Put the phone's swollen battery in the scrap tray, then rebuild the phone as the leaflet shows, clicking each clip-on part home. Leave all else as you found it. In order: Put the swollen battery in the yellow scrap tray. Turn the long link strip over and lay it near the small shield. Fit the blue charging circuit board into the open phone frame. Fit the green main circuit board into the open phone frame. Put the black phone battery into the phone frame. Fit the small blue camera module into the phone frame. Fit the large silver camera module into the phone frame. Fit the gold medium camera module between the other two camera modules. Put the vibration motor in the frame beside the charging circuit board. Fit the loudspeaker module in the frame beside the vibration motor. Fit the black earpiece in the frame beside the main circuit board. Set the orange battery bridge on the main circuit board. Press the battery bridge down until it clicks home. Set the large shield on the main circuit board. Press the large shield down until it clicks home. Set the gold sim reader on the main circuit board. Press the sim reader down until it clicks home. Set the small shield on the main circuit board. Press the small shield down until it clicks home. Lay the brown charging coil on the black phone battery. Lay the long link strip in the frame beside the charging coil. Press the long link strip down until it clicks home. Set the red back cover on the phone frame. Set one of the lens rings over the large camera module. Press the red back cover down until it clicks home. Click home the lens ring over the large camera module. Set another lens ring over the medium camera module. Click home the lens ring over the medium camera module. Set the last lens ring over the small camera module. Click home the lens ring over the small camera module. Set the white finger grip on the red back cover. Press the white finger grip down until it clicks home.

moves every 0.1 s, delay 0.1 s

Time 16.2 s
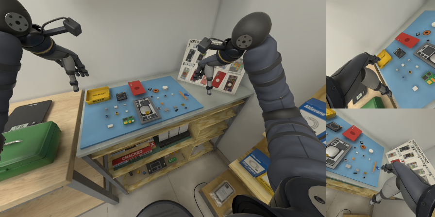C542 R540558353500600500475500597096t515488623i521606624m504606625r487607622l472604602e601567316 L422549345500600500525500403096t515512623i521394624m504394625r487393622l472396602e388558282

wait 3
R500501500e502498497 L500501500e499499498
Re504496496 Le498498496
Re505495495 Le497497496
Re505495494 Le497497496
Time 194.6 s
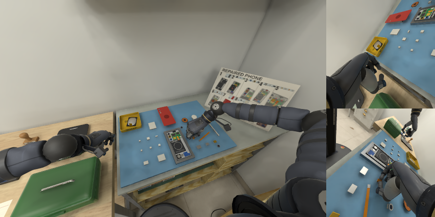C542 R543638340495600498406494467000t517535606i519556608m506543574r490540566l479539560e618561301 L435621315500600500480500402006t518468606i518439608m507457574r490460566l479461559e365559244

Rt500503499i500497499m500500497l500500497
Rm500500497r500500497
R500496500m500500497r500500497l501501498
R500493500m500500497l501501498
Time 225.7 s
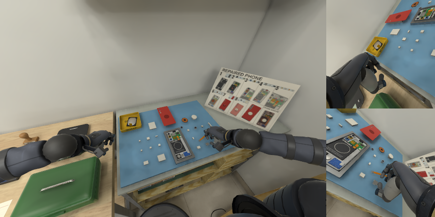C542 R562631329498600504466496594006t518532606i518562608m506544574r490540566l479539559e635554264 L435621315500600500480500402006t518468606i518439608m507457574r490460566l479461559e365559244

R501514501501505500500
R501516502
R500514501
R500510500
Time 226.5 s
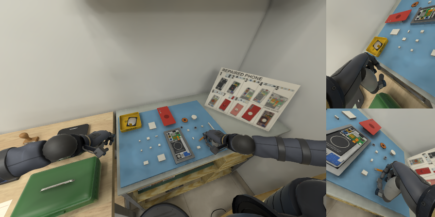C542 R562638330499600505470495595006t518532606i518562608m506544574r490540566l479539559e634555269 L435621315500600500480500402006t518468606i518439608m507457574r490460566l479461559e365559244

Rt500505500i501495500
hold
Ri500495500
Rt500499499i500499499
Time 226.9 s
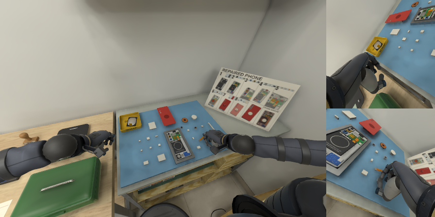C542 R562639330499600505470495595002t518534607i519559608m506544574r490540566l479539559e634555269 L435621315500600500480500402006t518468606i518439608m507457574r490460566l479461559e365559244

Rt500501498i500496498m500500498r500500498l500500499
Rm500500497r500500497l501500497
Rt500503498m500500497
Rm500500497r500500497
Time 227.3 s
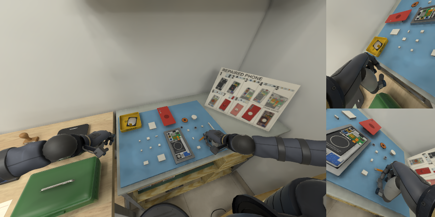C542 R562639330499600505470495595002t517533606i518558608m506544572r490540564l479539558e634555269 L435621315500600500480500402006t518468606i518439608m507457574r490460566l479461559e365559244

R500498500m500500497r500500497l500500498
R500495500m500500497
R500491500
R500487499m500500497r500501498l500501498
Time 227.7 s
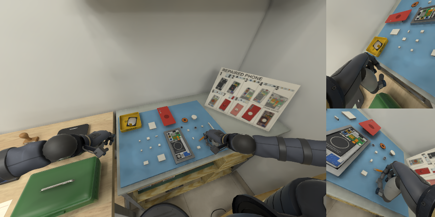C542 R562638330499600505470495595002t517534606i518559608m506544569r490540561l479539555e634555269 L435621315500600500480500402006t518468606i518439608m507457574r490460566l479461559e365559244

R500486499
R500487499e501501491
R500490499e500502493
R500494500e501501494
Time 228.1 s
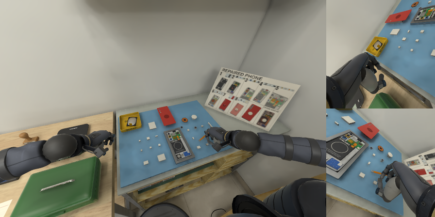C542 R562631329499600505471495595002t517534606i518559608m506544566r490541559l478540554e635554265 L435620315500600500480500402006t518468606i518439608m507457574r490460566l479461559e365559244

R500497500
hold
hold
hold
R489498506499500500500
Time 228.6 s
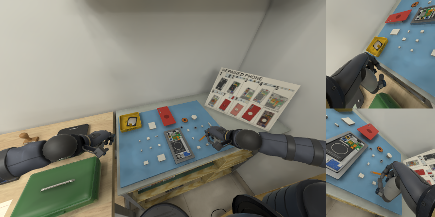C542 R562630329499600505470495595002t517534606i518559608m506544566r490541559l478540553e635555264 L435621315500600500480500402006t518468606i518439608m507457574r490460566l479461559e365559244

R477497513
R463498518499500500500
R454499519499500501500
R450499519499499501500
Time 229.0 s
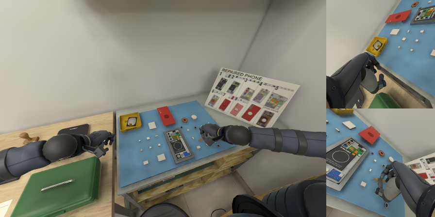C542 R553630334498600504471496595002t517534606i518559608m506544566r490541559l478540553e631555278 L435621315500600500480500402006t518468606i518439608m507457574r490460566l479461559e365559244

R451501519
R455503519499500500500e461499554
R460504517499500501500
R469505513499500501500
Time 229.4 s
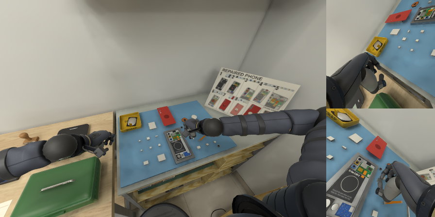C542 R532630342497600502470497595002t517534606i518559608m506544566r490541559l478540553e616555303 L435621315500600500480500402006t518468606i518439608m507457574r490460566l479461559e365559244

R478507509
R488506505
R495504502
hold
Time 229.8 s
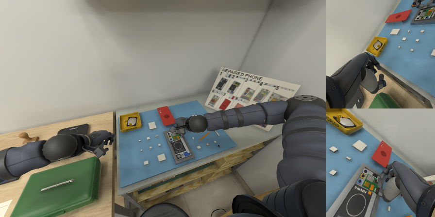C542 R522633346497600501470498595002t517534606i518559608m506544566r490541559l478540553e607557313 L435620315500600500480500402006t518468606i518439608m507457574r490460566l479461559e365559244

R499500500
hold
R500500500
Rt500503499i501496497r500501500
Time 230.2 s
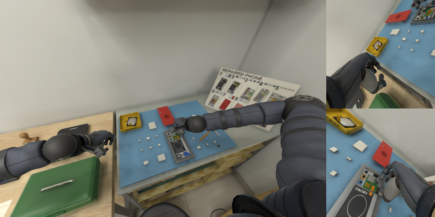C542 R521633347497600501470498595002t517534606i518559608m506544566r490541559l478540553e606557313 L435620315500600500480500402006t518468606i518439608m507457574r490460566l479461559e365559244

R501504500500498500500
R501507501500497501500
R501508501
R501507500
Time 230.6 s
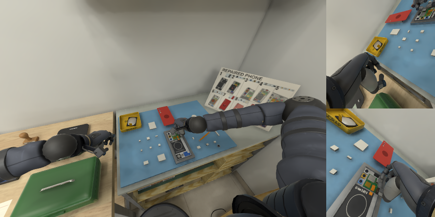C542 R522635347496600501468498595002t517533607i518558608m506544566r490542559l478540553e607558313 L435620315500600500480500402006t518468606i518439608m507457574r490460566l479461559e365559244

R500504500
R499502500t500502499i500498499
Rt500501500i500499500
Rt500499500i500501500
